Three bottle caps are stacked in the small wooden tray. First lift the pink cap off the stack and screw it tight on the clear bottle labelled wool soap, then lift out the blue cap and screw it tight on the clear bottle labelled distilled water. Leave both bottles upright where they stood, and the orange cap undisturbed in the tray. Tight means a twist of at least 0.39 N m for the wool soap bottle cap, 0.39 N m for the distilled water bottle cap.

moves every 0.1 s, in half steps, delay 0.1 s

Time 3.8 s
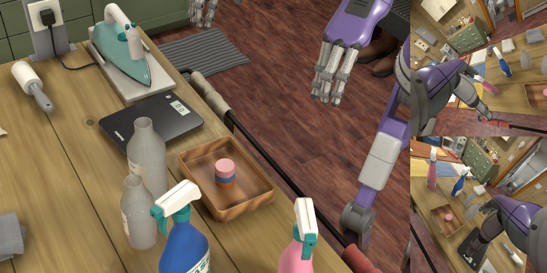C542 R507644503500600500442500419096t515488623i521606624m504606625r487607622e526645579 L550630429500600500558500581096t515512623i521394624m504394625r487393622e633602422

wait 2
Ri501500500r500489501
Ri502500500m501500500r500458494
Ri502500500m502500500r502437467
Rm502500500r503449447
Rr502477457
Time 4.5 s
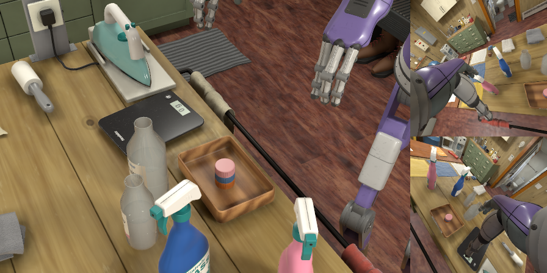C542 R507644503500600500442500419096t515488623i523605624m505606625r488563614e526645579 L550630429500600500558500581096t515512623i521394624m504394625r487393622e633602422

Rr501496479
Rr500499493
Ri501498501r500500495 Lm500501500r500501500
R500516496500498500500t500506501i500491501m500494500 L493512509504498506500t500496501i500505501m500505500r500505500
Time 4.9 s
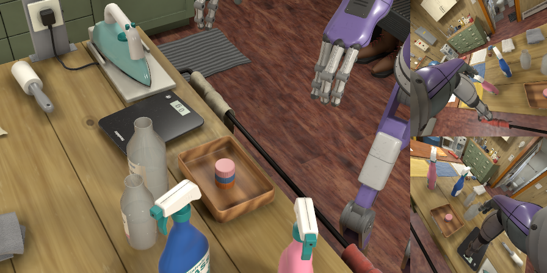C542 R507644503500600500442500419096t515488623i523606624m506606625r490540571e526645579 L550630429500600500558500581096t515512623i521394624m504394625r487393622e633602422

R499542492500496500500t500511501i500486501m500488500r500501498 L479532521509496515500
R499572486500494500500t500511501i500488500m500488500 L468552532514496525500t500496501i500505501m500505500r500505500
R501590482500494500500t500512500i500490500m500488500 L462560537518496529500t500496501m500501500r500504500
R501600480500494500500t500512500i500496500m500489500 L460564539520494531500t500488502i500506501m500502500
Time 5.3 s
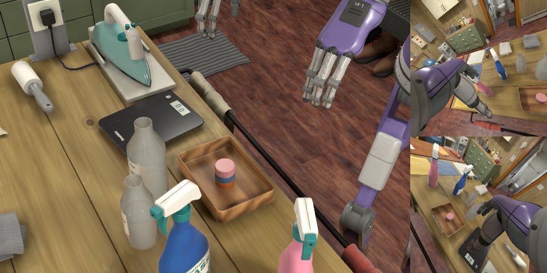C542 R507651502500600500444500417081t515498624i523592626m506596625r490540566e528652578 L546636433490599505556501583094t515508624i521400625m504399625r488398622e632606421

R501600478500494500500t500506500i500496500m500495500 L461564541520494531500t500497500i500502500m500502500
R500602474500492500500t500505500i500497500m500495500 L461566543518494531500t500492501i500504501m500503500e489558491
R500600470500492500500t500511500i500495500m500496500r500500499 L461566541518494531500t500504499i500498499m500501500e491558493
R501596460500492500500t500502500i500498500m500498500r501500500 L459566541518494531500e488562497
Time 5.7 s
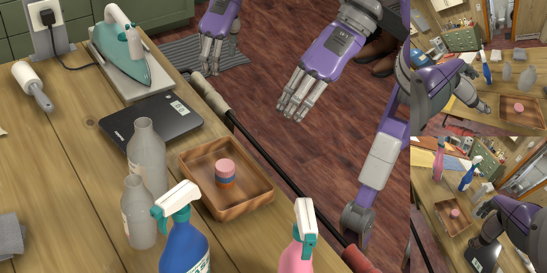C542 R507672497500600500448500415064t515507624i523586626m506587625r490540566e533665578 L537649442468593517553502585083t515501625i521403626m504401625r488401622e630618418

R502590446500492500500t500509500i500495500m500495500r500500499 L459568541520494533500e486570501
R501576430498492500500t500496500i500501500m500501500r500500501 L459568541520494533500i500499500
R501564418498494502500t500496500 L459568543520494533500
R500548414498494502500 L461568543518494531500
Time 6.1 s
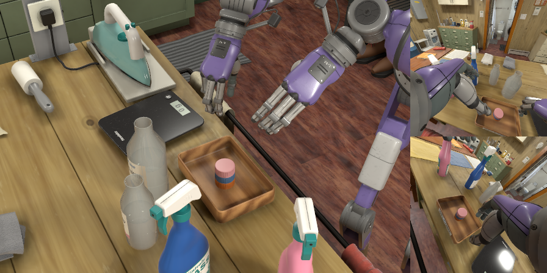C542 R508689488501600501452501412053t515515624i523582626m506582625r490540565e534670575 L528661449450583526549502587087t515504625i521402625m504402625r488401622e627632418

R499536418498494500500 L461566541518494531500
R499524428 L464558536516494527500e488574525
R500518442500498500500 L470550530514496523500e490560525
R502510462 L481532519509498515500
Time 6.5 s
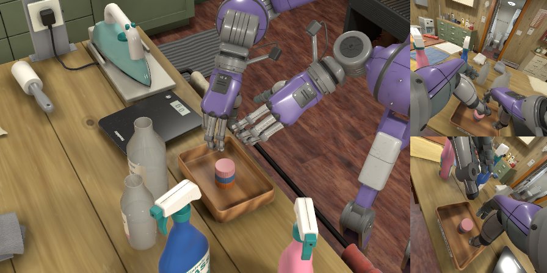C542 R508699472500600500456500410060t515509624i523584626m506585625r490540566e530675562 L519674458432566533545501589087t515504625i521402625m504402625r488401622e624649422

R501504482 L493516511505498508500
hold
hold
hold
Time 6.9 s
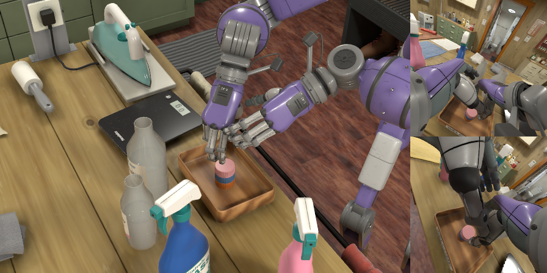C542 R508701465500600500457500410060t515509624i523584626m506585625r490540566e530677556 L516679462426557535543500590087t515504625i521402625m504402625r488401622e623655425

L500500498
hold
hold
R498526500t500504500i500497500m500497500 L519486491
R498552500i500496500m500495500 L537472482
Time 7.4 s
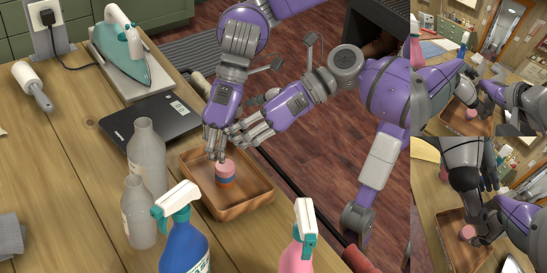C542 R508701465500600500457500410060t515509624i523584626m506585625r490540566e530677556 L516679462426557535543500590087t515504625i521402625m504402625r488401622e623655425

R500564502t500503500i500499500m500499500 L545464477
R500556500t501511499i500496500m500495499r500500498 L541468479e532478470
R500546500t500503500i500498500m500498500r500500499 L525480488
R500532500t500511499i500493499m500493499r500500498
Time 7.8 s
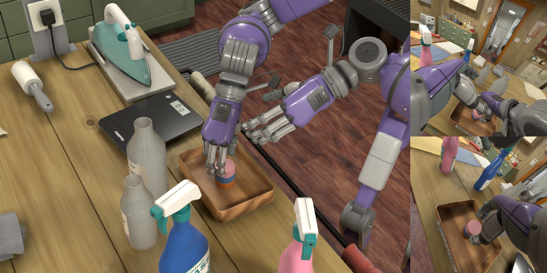C542 R508712465500600500457500410052t515515624i523581626m506581625r490540566e533680558 L524673458426557535543500590087t515504625i521402625m504402625r488401622e630652419

R500516500t499495500i500500499m500501500r500500501 L500498500
Ri500501500
hold
Rt500503500i500497500m500497500
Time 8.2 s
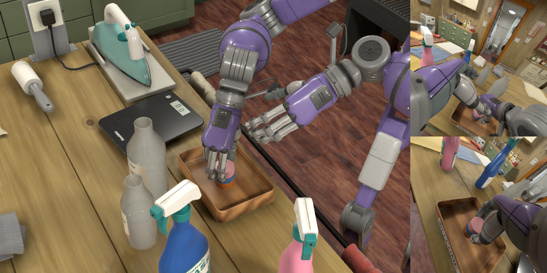C542 R508716465500600500457500410049t515515624i523579625m506579625r490540566e534682558 L525672457426557535543500590087t515504625i521402625m504402625r488401622e631651418

Ri500495500
Rt500505500m500496500
Rt500504500i500496500m500496500
Rt500504500i500496500m500496500
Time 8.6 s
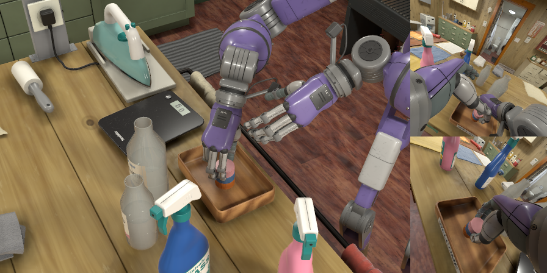C542 R508716465500600500457500410041t515519624i523575625m506576625r490540566e534682558 L525672457426557535543500590087t515504625i521402625m504402625r488401622e631651418

Ri500496500m500496500
Ri500499500m500499500
Rt501513498i500495499m500495499r500500498
Rt502523494i499490498m500491497r500500497
Rt502525493i499488497m500489496
Rt502525493i498486497m500487496r500500497
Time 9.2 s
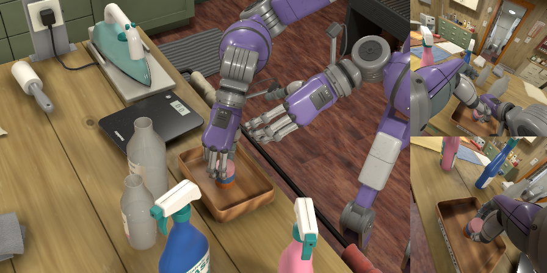C542 R508716465500600500457500410036t515522624i524572625m506573625r490540564e534682558 L525672457426557535543500590087t515504625i521402625m504402625r488401622e631651418

Rm500486496r500500497
hold
Ri499487497r500500497
hold
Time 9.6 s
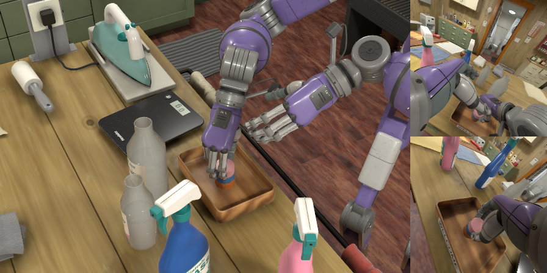C542 R508716465500600500457500410035t515522624i523572625m506573625r490540561e534682558 L525672457426557535543500590087t515504625i521402625m504402625r488401622e631651418

R500496500
R498472498m499487496r500501498
R494440494
R481416485
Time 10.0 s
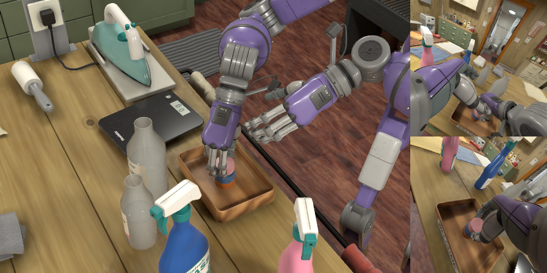C542 R508712465500600500457500410035t515522624i524572625m506573625r490541558e534681558 L525672457426557535543500590087t515504625i521402625m504402625r488401622e631651418

R468404474t503525493r500501498
R455406463
R449414455
R445418452
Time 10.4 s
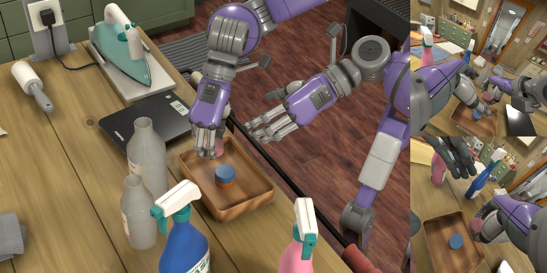C542 R502696460500600500457500410035t515522624i524572625m506572625r490542556e527675549 L525672458426557535543500590087t515504625i521402625m504402625r488401622e631651418

R441420450
R434428444
R430442438
R423462433
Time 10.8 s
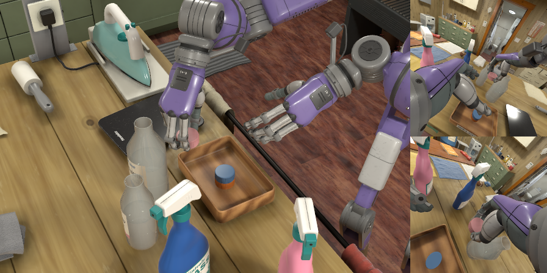C542 R490679449501600501457501410035t515522624i524572625m506572625r490542556e522666532 L525672457426557535543500590087t515504625i521402625m504402625r488401622e631651418

R419484429498500502500
R421498433
R428504441
R445506454
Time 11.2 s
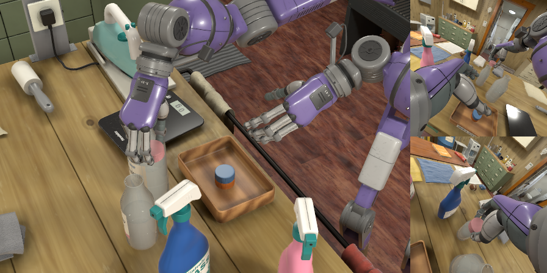C542 R472674434501600500457501410035t515522624i524572625m506572625r490542556e522654512 L525672457426557535543500590087t515504625i521402625m504402625r488401622e631651418

R460506465
R477504481
hold
hold
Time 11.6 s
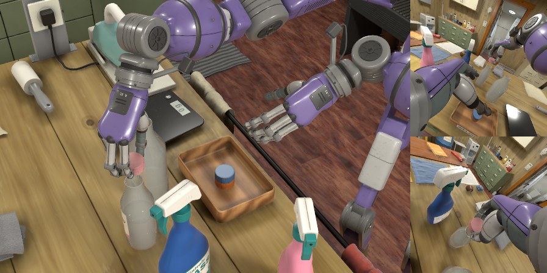C542 R466675428501600500457500410035t515522624i524572625m506572625r490542556e525642500 L525672457426557535543500590087t515504625i521402625m504402625r488401622e631651418

hold
R500502500
hold
hold
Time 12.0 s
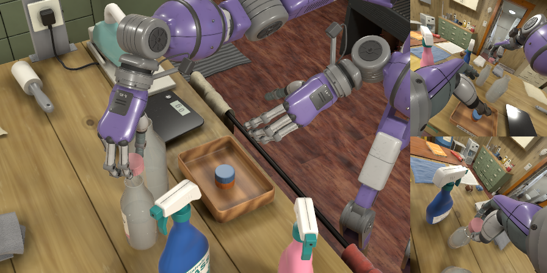C542 R465675428500600500457500410035t515522624i524572625m506572625r490542556e525643500 L525672457426557535543500590087t515504625i521402625m504402625r488401622e631651418

hold
R500518500
R500536500
R500542502
R500530502
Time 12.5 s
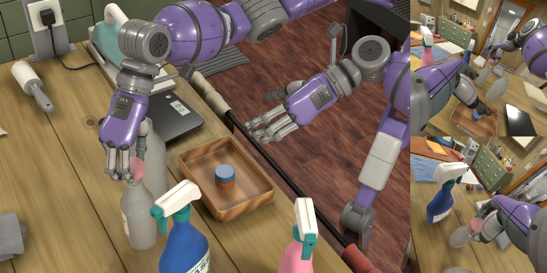C542 R465679428500600500457500410035t515522624i524572625m506572625r490542556e525645501 L525672457426557535543500590087t515504625i521402625m504402625r488401622e631651418

R500516502 L500500500
hold
Rt501525493i498487497m500488496r500501500
hold
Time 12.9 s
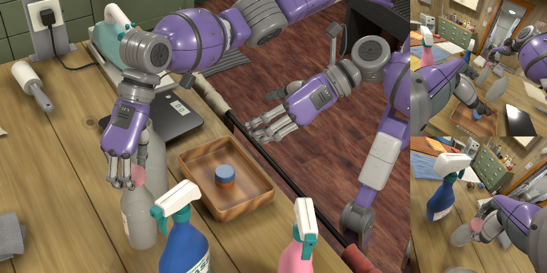C542 R465683428500600500457500410035t515522624i524572625m506572625r490542556e525647502 L525672457426557535543500590087t515504625i521402625m504402625r488401622e631651418

hold
R500502500
R500504498
R500506498
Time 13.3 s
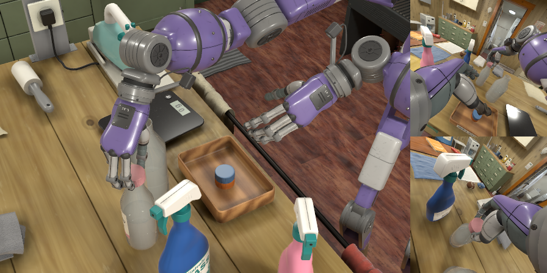C542 R465683428500600500457500410035t515522624i524572625m506572625r490543556e525647502 L525672457426557535543500590087t515504625i521402625m504402625r488401622e631651418

R500504500
R500506500
R500506500
R500508500
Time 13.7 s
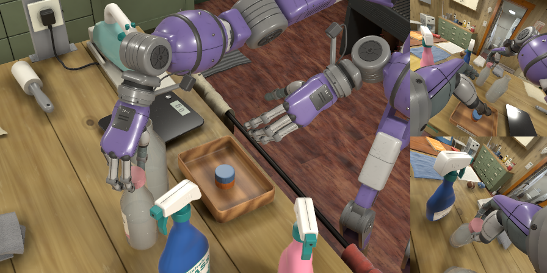C542 R465684428500600500457500410035t515522624i524572625m506572625r490543556e526648501 L525672457426557535543500590087t515504625i521402625m504402625r488401622e631651418

R500510500
R500510500
R500508500
R500506500
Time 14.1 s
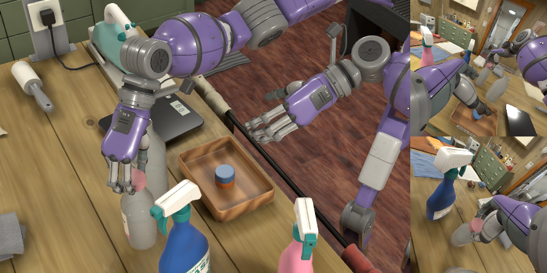C542 R465686428500600500457500410035t515522624i524572625m506572625r490543556e526649501 L525672457426557535543500590087t515504625i521402625m504402625r488401622e631651418

hold
hold
R500506500500516500500t503530490i498484496m500485495
R500510500500536500500t503532490m500484495
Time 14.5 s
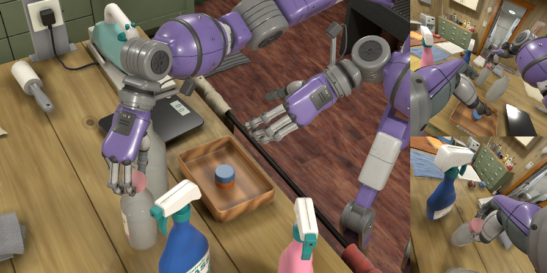C542 R465686428500600500457500410035t515522624i524572625m506572625r490543556e526649501 L525672457426557535543500590087t515504625i521402625m504402625r488401622e631651418

R500510502502568500500i498484496e510542503
R500510502502596500500
R500510500502612500500t504532489
R500510500500612500500
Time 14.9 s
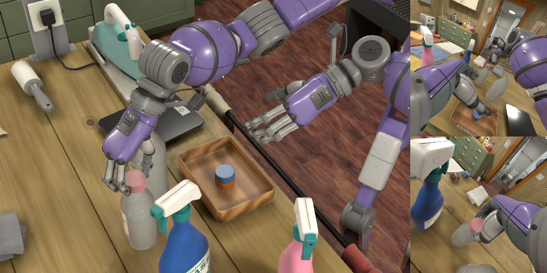C542 R465687428500600500429500429035t514522624i524571625m506572625r490543556e527655502 L525672458426557535543500590087t515504625i521402625m504402625r488401622e631651418

R500508500500582500500
R500508502502548500500
R500508502502520500500
hold
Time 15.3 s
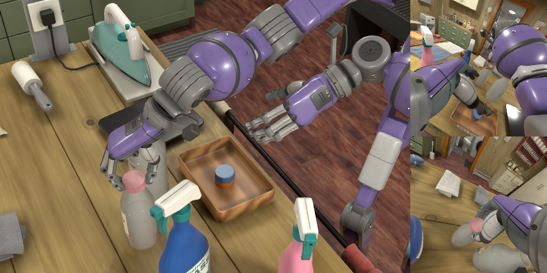C542 R465687428500600499401500487035t514522624i524571625m506573625r490543556e533651492 L525672457426557535543500590087t515504625i521402625m504402625r488401622e631651418

hold
R500488502t505536487i498481495m500481493
R500468502502496500500t506539484i498479493m499480492
R504442502500468500500t506540484m499479492
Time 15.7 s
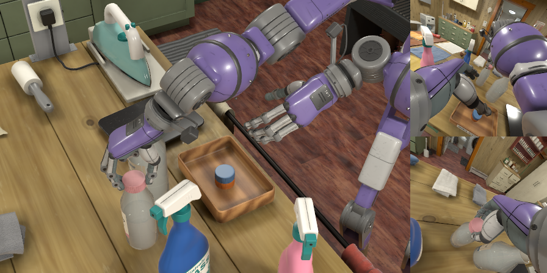C542 R465687428500600500400500492035t514523624i524572625m506573625r490543556e533651491 L525672457426557535543500590087t515504625i521402625m504402625r488401622e631651418

R512428505500438500500
R527432518500416500500t505540483
R544448525500408498500
R556468532500402498500
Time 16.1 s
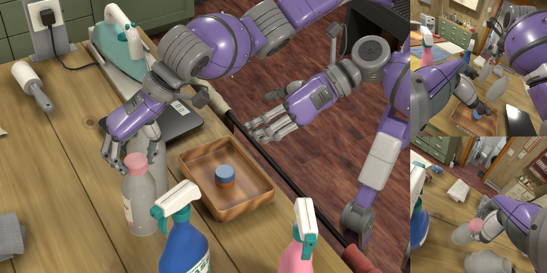C542 R467676428499600500407500465034t516522624i524571625m506572625r490543556e528652499 L525672457426557535543500590087t515504625i521402625m504402625r488401622e631651418

R564484536500398498500
R567494540500394498500e484520561
R565498542500392498500e485506547
R561500548500390498500
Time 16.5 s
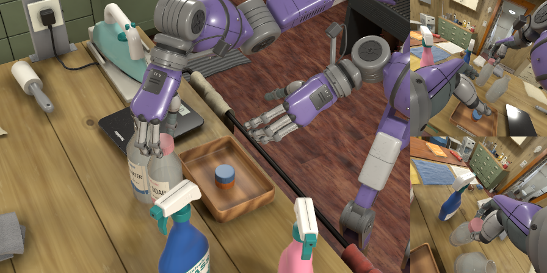C542 R480670436499600501460500409034t516522624i524571625m506572625r490543556e523658513 L525672457426557535543500590087t515504625i521402625m504402625r488401622e631651418

R556498552500390498500
R548498559500390498500
R542496565500388498500e487464509
R535496568500392498500e481446517
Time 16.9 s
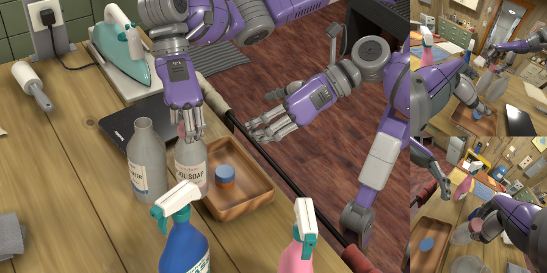C542 R492671447499600500535501406034t516522624i524571625m506572625r490543556e521657518 L525672457426557535543500590087t515504625i521402625m504402625r488401622e631651418

R529498570500396498500e481438519 L498502502
R522496561500412496500e487444511 L486510507
R519498547502424498500e490446507 L473522514
R515498539502432498500e491438509 L463530516
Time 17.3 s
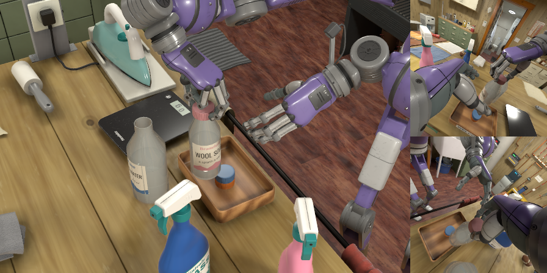C542 R498670460499600499588500453034t516522624i524571625m506572625r490543556e518646521 L524672458426557535543500590087t515504625i521402625m504402625r488401622e630651419

R512498533502434498500e494428504 L457534521
R510498531500438498500e498426500 L454538525
R507498522500454500500e502444498 L450540527
R503498512e500472498 L442546530
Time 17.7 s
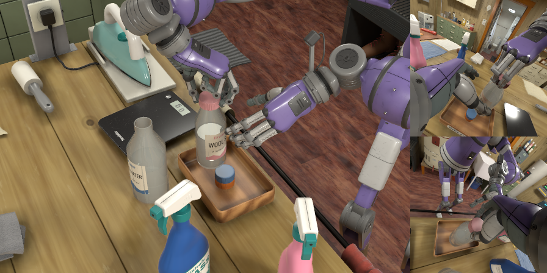C542 R500670467500600500600500498034t516522624i524571625m506572625r490543556e516633522 L515679462426557535543500590087t515504625i521402625m504402625r488401622e623655425

R500502504502494500500e500494496 L440550530
L442544528m500501500
L452536525t500496500i500505500m500505500r500505500
L463532520
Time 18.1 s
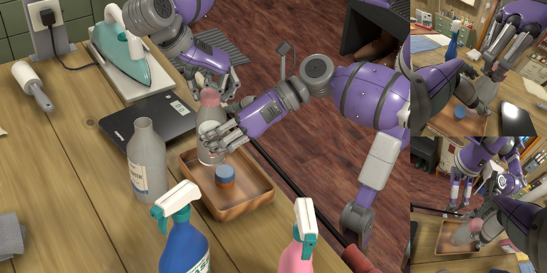C542 R501670469500600500600500508034t516522624i524571625m506572625r490543556e516629522 L503689468426557535543500590087t515504625i521402625m504402625r488401622e614659436

L475520512t500496500i500504500m500505500r500505500
Rt503540484 L488510505t500496500i500504500m500505500r500505500
Lt500496500i500504500m500505500r500505500
Lt500496500i500504500m500505500r500505500
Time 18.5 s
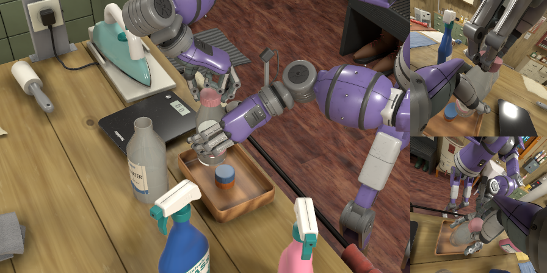C542 R501670469500600500600500508034t516522624i524571625m506572625r490543556e516630522 L497693471426557535543500590076t515499625i521408626m504408625r488407622e610661443

Lt500496500i500504500m500505500r500505500
Lt500496500i500504500m500505500r500505500
Li500504500m500505500r500505500
Lt500496500i500504500m500505500r500505500
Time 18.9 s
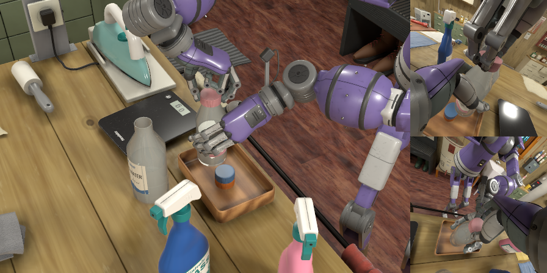C542 R501670469500600500600500508034t515522624i524571625m506572625r490543556e516630522 L497693471426557535543500590065t515494625i521413626m504414625r488414622e610662443

Li500504500m500505500r500505500
Lt500496500i500505500m500505500r500505500
Lt500496500i500505500m500505500r500505500
Lt500501500i500505500m500505500r499500500
